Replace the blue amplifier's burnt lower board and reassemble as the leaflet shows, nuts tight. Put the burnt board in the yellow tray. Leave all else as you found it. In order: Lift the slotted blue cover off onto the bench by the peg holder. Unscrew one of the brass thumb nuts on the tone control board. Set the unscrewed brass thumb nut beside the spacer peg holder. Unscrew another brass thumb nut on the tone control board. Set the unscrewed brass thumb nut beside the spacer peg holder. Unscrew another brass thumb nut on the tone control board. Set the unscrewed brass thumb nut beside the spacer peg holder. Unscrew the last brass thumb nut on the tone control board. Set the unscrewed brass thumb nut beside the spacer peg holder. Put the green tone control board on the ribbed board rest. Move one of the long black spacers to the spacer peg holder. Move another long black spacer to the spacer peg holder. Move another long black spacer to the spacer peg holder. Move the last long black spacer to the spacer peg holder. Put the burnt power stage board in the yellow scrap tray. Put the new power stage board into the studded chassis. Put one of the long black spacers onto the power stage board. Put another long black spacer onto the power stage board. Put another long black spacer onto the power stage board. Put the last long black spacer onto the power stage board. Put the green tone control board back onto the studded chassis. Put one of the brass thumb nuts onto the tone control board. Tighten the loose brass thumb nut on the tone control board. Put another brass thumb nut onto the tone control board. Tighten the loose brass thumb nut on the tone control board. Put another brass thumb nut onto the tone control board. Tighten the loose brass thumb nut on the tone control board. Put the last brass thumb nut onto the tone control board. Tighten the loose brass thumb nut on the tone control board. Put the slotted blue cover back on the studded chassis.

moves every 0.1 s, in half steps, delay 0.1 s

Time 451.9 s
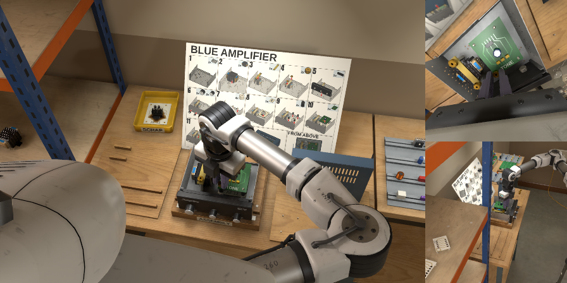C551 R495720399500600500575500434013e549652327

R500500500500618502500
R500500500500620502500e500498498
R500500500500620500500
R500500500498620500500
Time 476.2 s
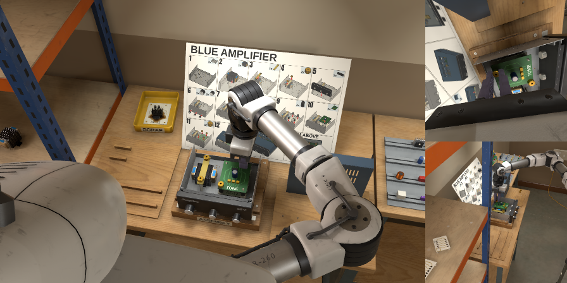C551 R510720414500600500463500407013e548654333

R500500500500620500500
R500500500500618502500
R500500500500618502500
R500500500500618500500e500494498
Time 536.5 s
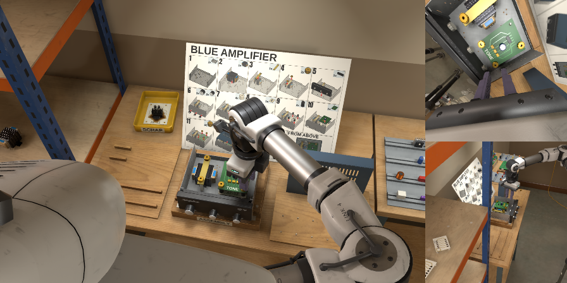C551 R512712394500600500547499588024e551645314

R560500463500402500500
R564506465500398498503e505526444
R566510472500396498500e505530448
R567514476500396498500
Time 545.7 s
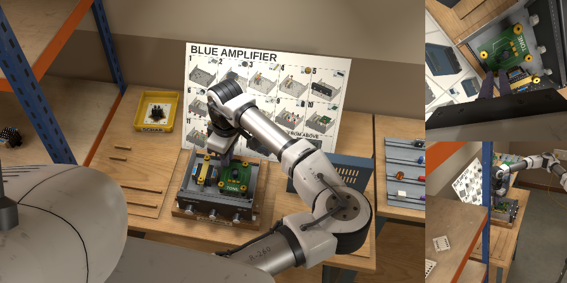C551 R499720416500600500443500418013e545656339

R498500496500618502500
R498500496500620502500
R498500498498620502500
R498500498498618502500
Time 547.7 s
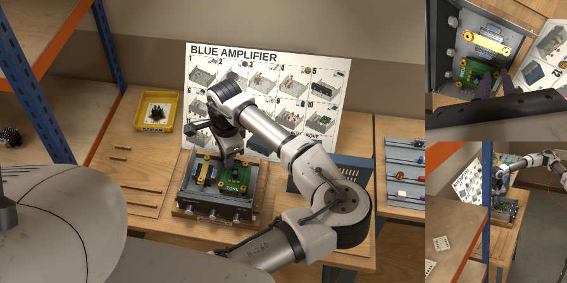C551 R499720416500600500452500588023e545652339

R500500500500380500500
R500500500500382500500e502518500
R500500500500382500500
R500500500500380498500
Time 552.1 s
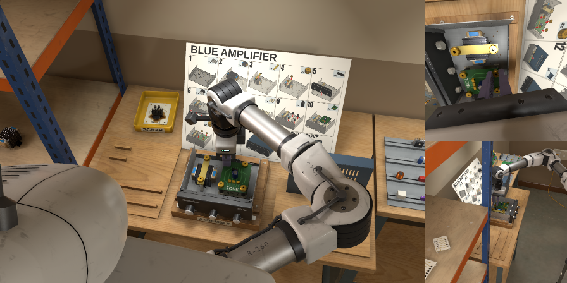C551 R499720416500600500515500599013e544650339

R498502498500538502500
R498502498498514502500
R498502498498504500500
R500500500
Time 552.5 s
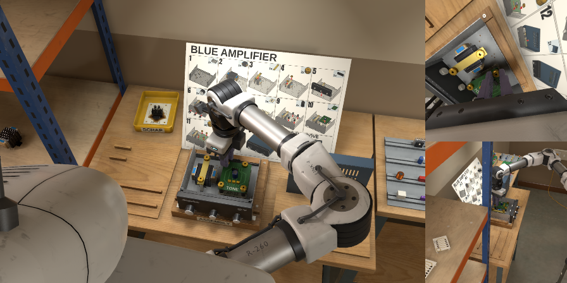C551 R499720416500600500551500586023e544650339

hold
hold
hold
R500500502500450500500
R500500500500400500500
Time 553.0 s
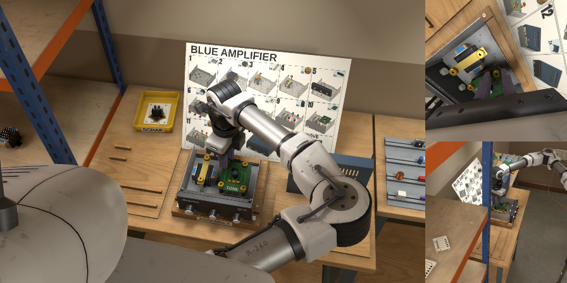C551 R499720416500600500551500586023e544650339

R500500500502382500500
R500500500502380500500
R500500500500380498500
R500500500500382498500
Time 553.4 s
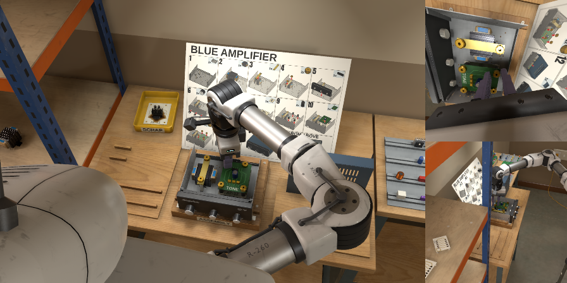C551 R499720416500600500472500596023e545652339

R500500500500382500500
R500500500500380500500
R500500500500380500500e502516500
R500500500502380500500
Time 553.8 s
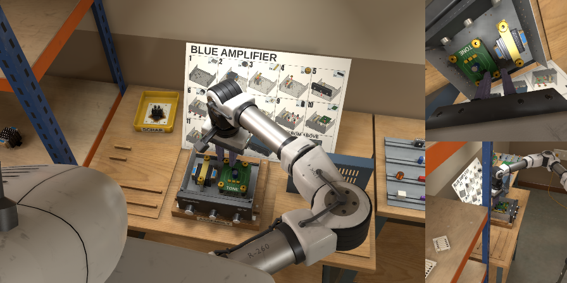C551 R499720416500600500408500538023e545654339

R500500500502380500500
R500500500500382498500
R500500500500382498500
R500500500500380500500
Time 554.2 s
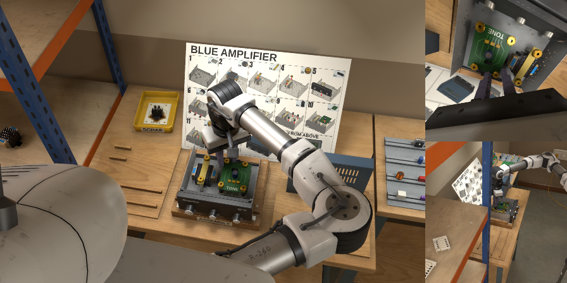C551 R499720416500600500413500451023e545656339

R500500500500380500500
R500500500500380500500
R500500500500380500500e502514498
R500500500502382500500
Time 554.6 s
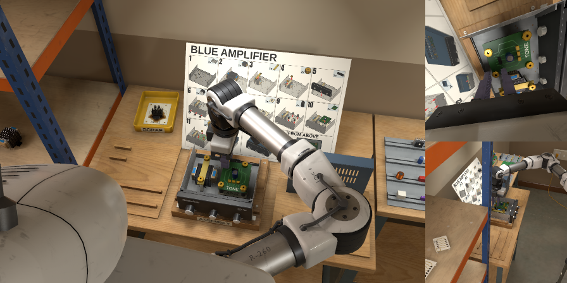C551 R499720416500600500484500401023e545657339

R500500500502382500500
R500500500500380498500
R500500500500380498500
R500500500500382498500
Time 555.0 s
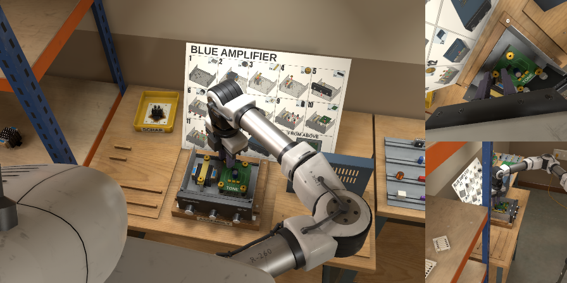C551 R499720416500600500567500426023e546659339

R500500500500382500500
R500500500500388500484
R500500500500422500500
hold
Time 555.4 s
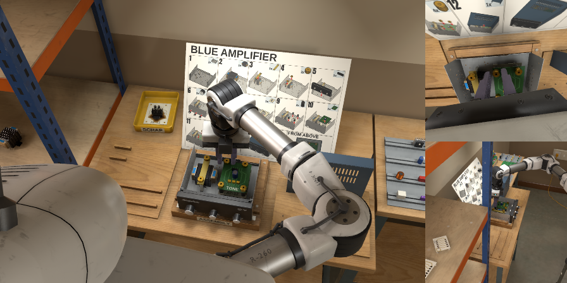C551 R499720416500600500600500504023e546660339

R500500500500536500500
R500500500500592500500e500502500
R500500500500614500500
R500500500500618500500
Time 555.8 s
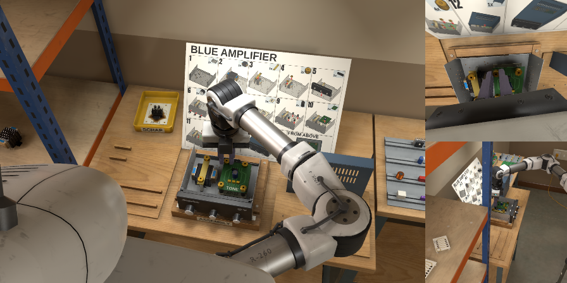C551 R499720416500600500599500485013e546660339

R500500500500620500500
R502500500500620502500
R502500500500620502500
R502500500500620502500e500502500
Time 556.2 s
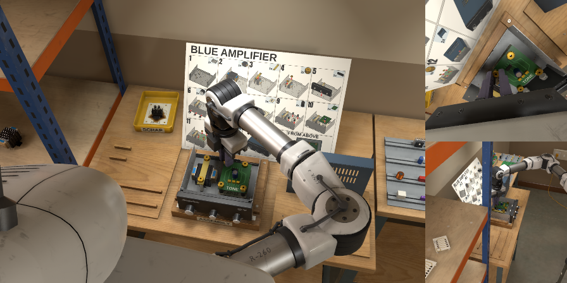C551 R499720416500600500551500414013e545658339

R502500498500620500500
R502500498500620500500
R502500498498618500500
R502500498498618500500
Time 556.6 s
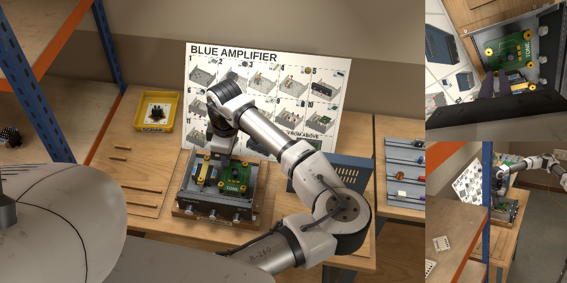C551 R499720416500600501464501407013e545658339

R502500498498620500500
R500500498500620500500
R500500496500620502500
R500500496498620502500e500496498
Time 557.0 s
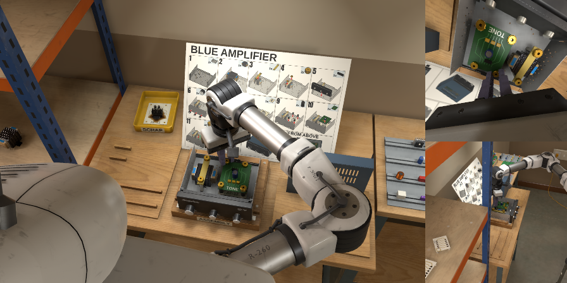C551 R499720416500600500408500460013e545655339

R500500496498620502500
R500500496498618500500
R500500498498618502500
R500500498498620502500e500496500
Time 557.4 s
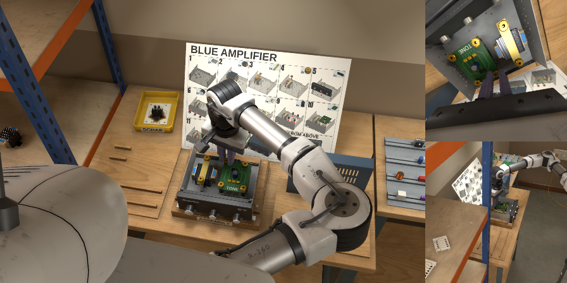C551 R499720416500600501417500556013e545654339

R498500498498620502500
R498500498498620500500
R498500498498618500500
R498500498500612502510
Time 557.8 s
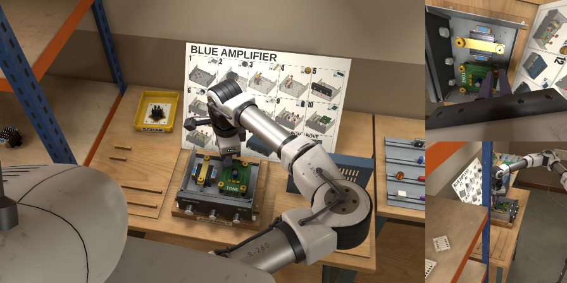C551 R499720416500600500482500598013e545652339

R498500498500578502509
hold
R498500498498464500500
R498500500500408500500e502520502
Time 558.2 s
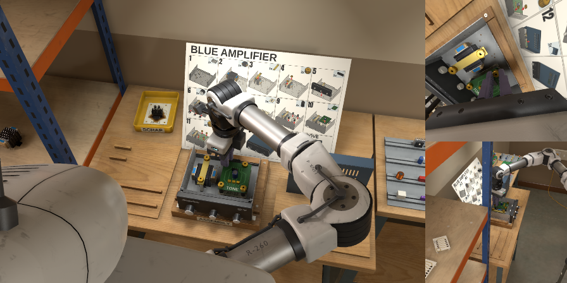C551 R499720416500600501548499588013e544650339

R500500502500384500500
R502502500500380498500
R500500500500380498500
R500500500500380500500
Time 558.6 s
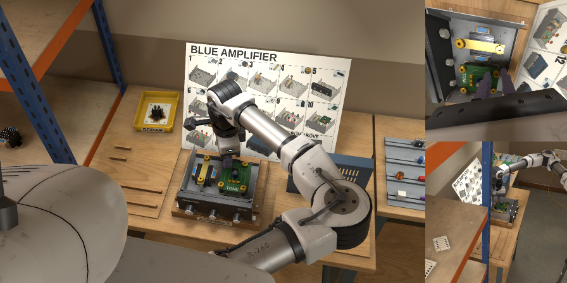C551 R499720416500600500472500596022e545653339

R500500500500382500500
R500500500502382500500
R500500500502380500500
R500500500500380498500
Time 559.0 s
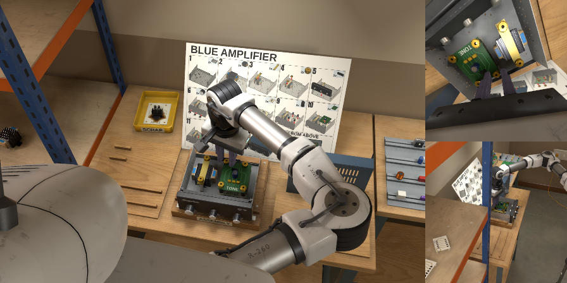C551 R499720416500600500408500538022e545654339

R500500500500380498500e500510502
R500500500500380500500
R500500500500382500500
R500500500500382500500
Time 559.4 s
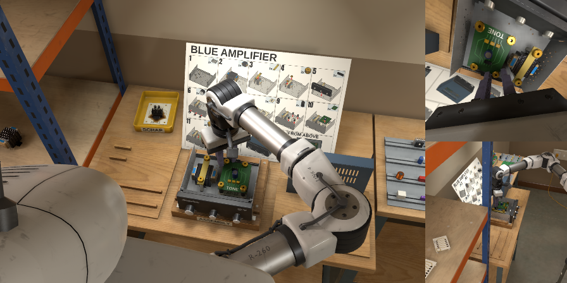C551 R499720416500600500413500451022e545656339

R500500500500380500500
R500500500502380500500
R500500500502380500500
R500500500500382498500
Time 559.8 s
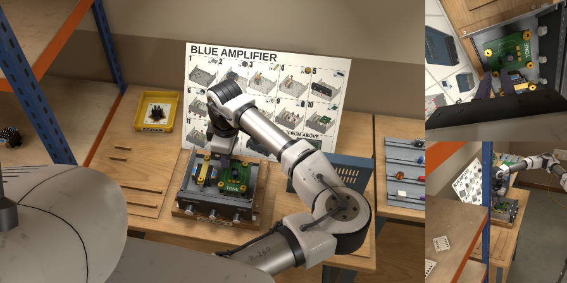C551 R499720416500600500484500401022e545658339

R500500500500382498500e500510502
R500500500500380500500
R500500500500380500500
R500500500500382498500
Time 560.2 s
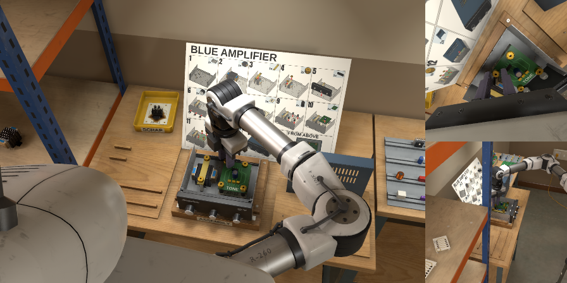C551 R499720416500600500567500426022e545659339

R500500500500382498500
R500500500500388500485
R500500500500422500500
R500500500500460500500
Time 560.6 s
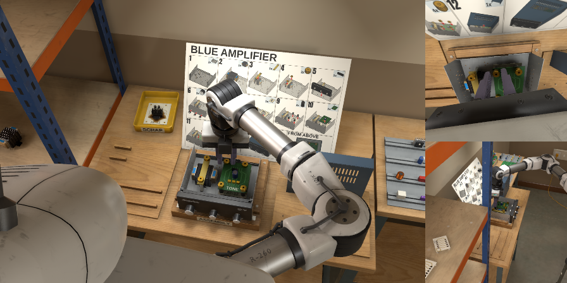C551 R499720416500600500600500494022e545660339

R500500500
hold
hold
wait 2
R500500500500550500500
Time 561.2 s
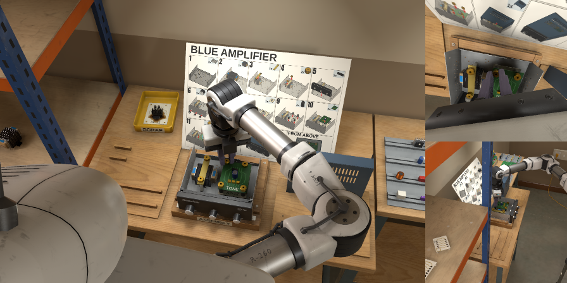C551 R499720416500600500598500522014e545660339

R500500500500600500500e500502500
R500500500500616500500
R500500500500618500500
R500500500500620502500
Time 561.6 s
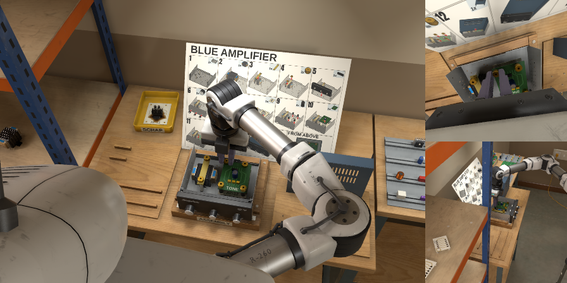C551 R499720416500600500593500464014e545660339

R502500500500620502500
R502500500500620500500
R502500500500620500500e500500500
R502500498500618500500
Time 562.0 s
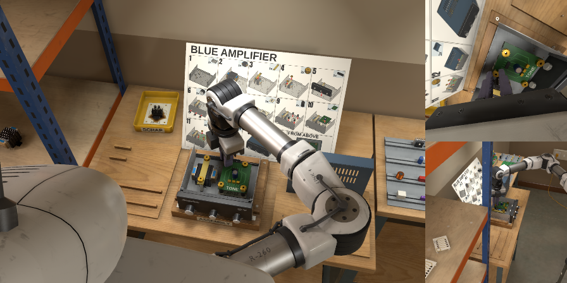C551 R499720416500600500530500405014e545658339

R502500498500618502500
R502500498500620502500
R502500498498620500500
R502500498498620500500
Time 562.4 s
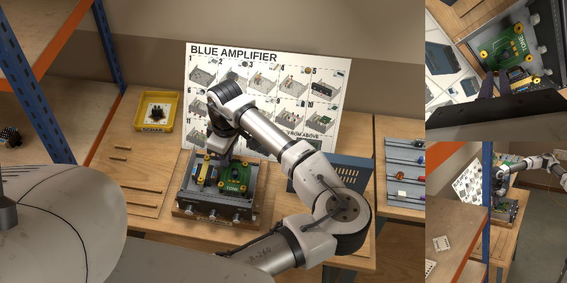C551 R499720416499600501454500411014e545657339

R500500498498620500500e500496500
R500500498498620500500
R500500496498618502500
R500500496500618502500
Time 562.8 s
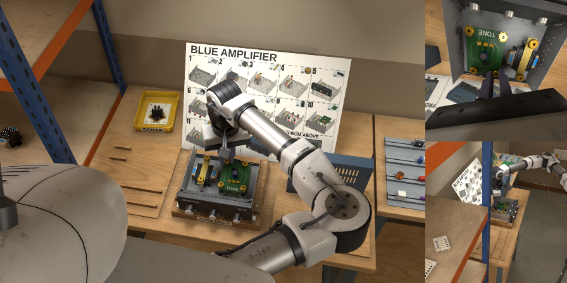C551 R499720416500600500400500493013e545656339

R500500496500620502500
R500500498498620502500
R500500498498620502500e498498504
R498500498498620502500
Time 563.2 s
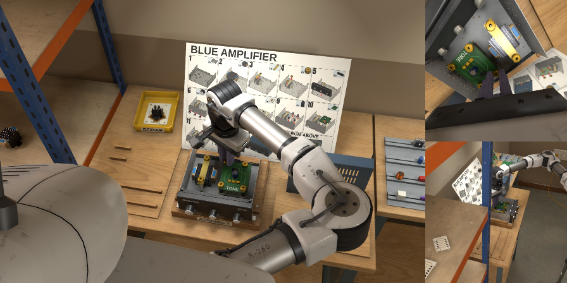C551 R499720416500600501432500573014e545653339

R498500498498618502500
R498500498498618500500
R498500498498612500510
R498500498500578500509
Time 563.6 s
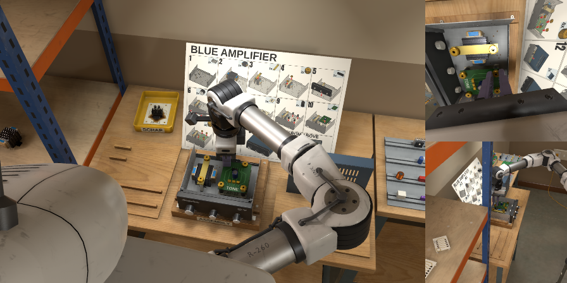C551 R499720416500600500504500600014e545652339

hold
R500500500500464500500
R502500502500408500500
R500500500500384500500
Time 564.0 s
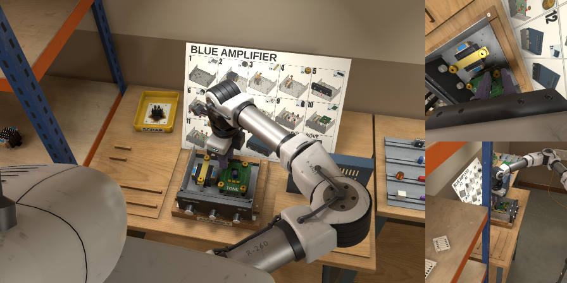C551 R499720416500600500537499593022e544651339

R500500500500382500500e502518500
R500500500500380500500
R500500500500380498500
R500500500500380498500
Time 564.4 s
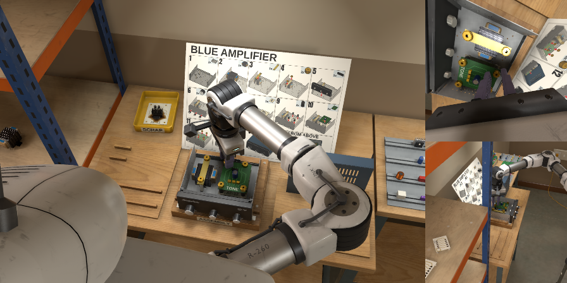C551 R499720416500600500451500587023e545654339

R500500500500380500500
R500500500500382500500
R500500500502382500500
R500500500502380500500
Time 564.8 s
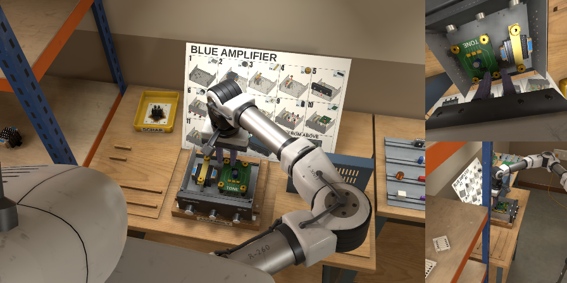C551 R499720416500600500401500516023e545655339

R500500500500380500500
R500500500500382498500e500512502
R500500500500382498500
R500500500500380500500
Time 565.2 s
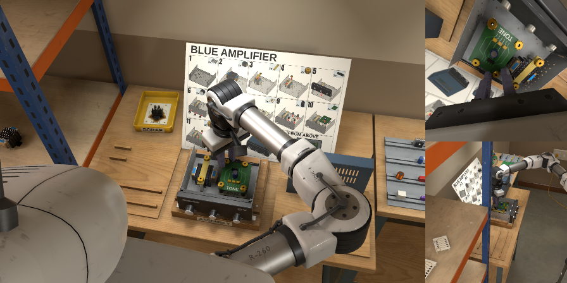C551 R499720416500600500426500433023e545657339

R500500500500380500500
R500500500500380500500
R500500500500380500500
R500500500500382500500
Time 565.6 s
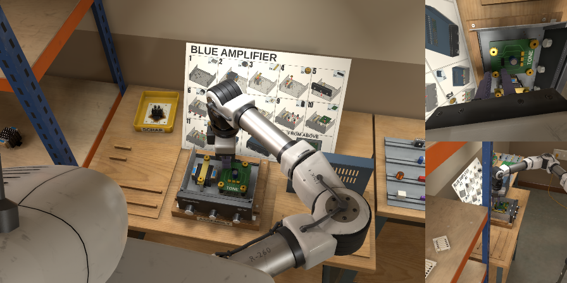C551 R499720416500600500506500400023e545658339

R500500500502382500500
R500500500502380500500
R500500500500380498500
R500500500500382498500
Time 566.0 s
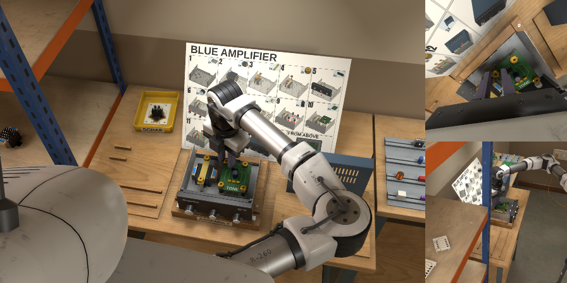C551 R499720416499600500575501434023e546659339

R500500500500388498484
R500500500500422500500
R500500500
R500500500500536500500e500504500
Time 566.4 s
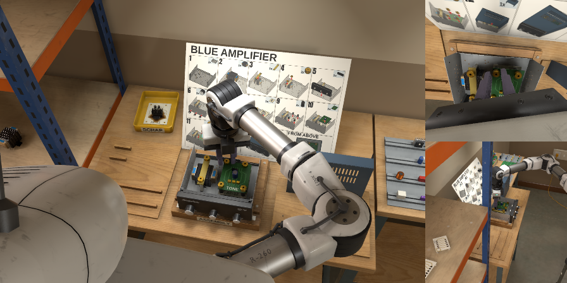C551 R499720416500600500599500516015e545660339

R500500500500592500500
R500500500500616500500
R500500500500620500500
R502500500500620502500e500500500
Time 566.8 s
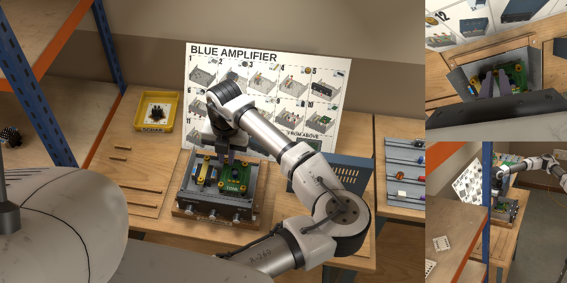C551 R499720416500600500593500464014e545659339

R502500500500618502500
R502500500500618502500
R502500500500620500500
R502500498500620500500e500500500
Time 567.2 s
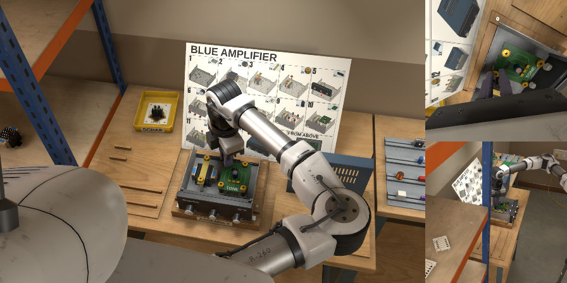C551 R499720416500600500530500405014e545658339

R502500498500620500500
R502500498500620502500
R502500498500620502500
R502500498498620500500
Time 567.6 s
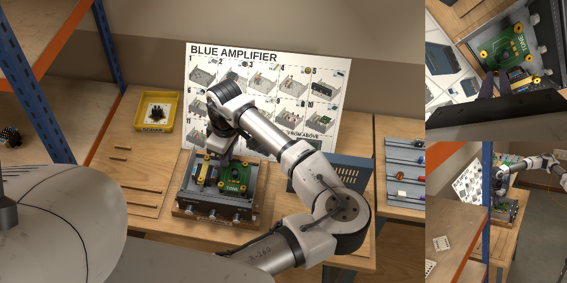C551 R499720416500600501444500417014e545658339

R502500498498618500500
R500500496498618500500
R500500496498620502500
R500500496498620502500e500498500
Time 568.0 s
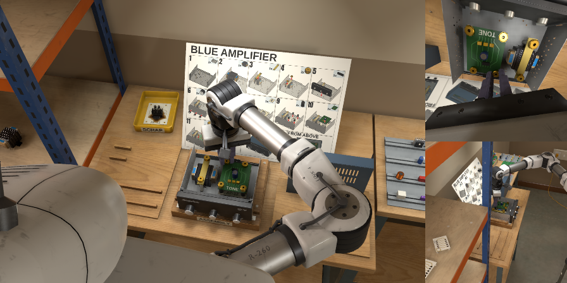C551 R499720416500600501400500492013e545656339

R500500496498620502500
R500500498498620502500
R500500498498614502500
R500500498500586500500
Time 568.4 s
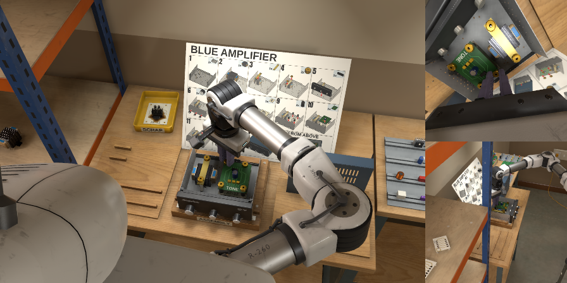C551 R499720416500600501424500565014e545654339

R500500498500556500500
R500500500500498500500
hold
hold
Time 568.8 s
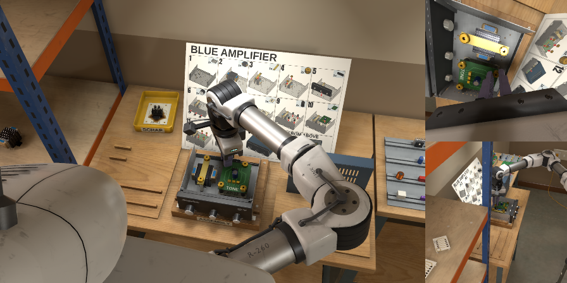C551 R499720416500600501464499593013e545653339

hold
hold
R500500500500538500500
R500500500500576500500
R500500500500592502500
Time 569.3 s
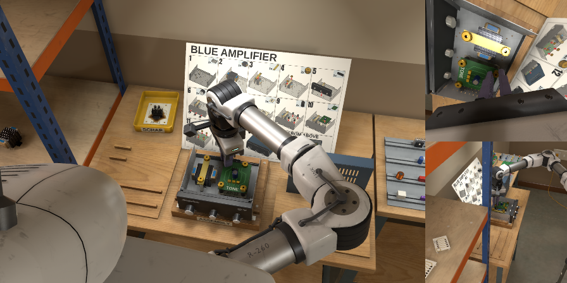C551 R499720416500600501470499595013e545653339

R500500500500594502500
R500500500498594502500
R500500500498590500511e498498504
R500500500500564500500
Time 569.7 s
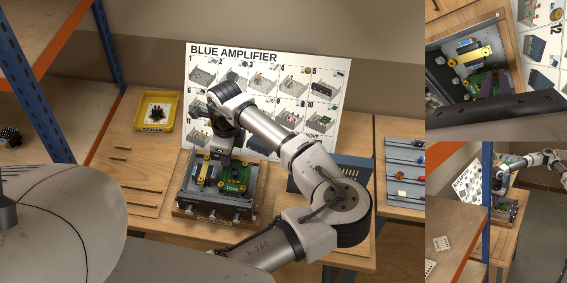C551 R499720416500600501537500593013e544650339

R500500500500534500500
R500500498500514500500
hold
hold
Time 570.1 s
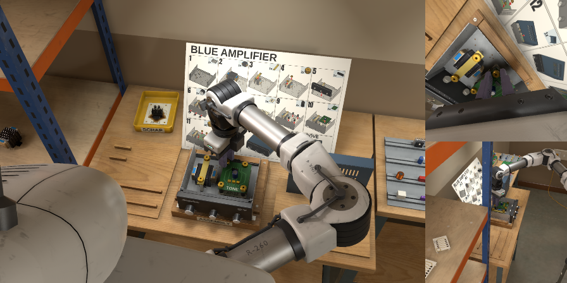C551 R499720416500600500564500577024e544650339

hold
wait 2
R500488500
R500474500
R504456500500494500500
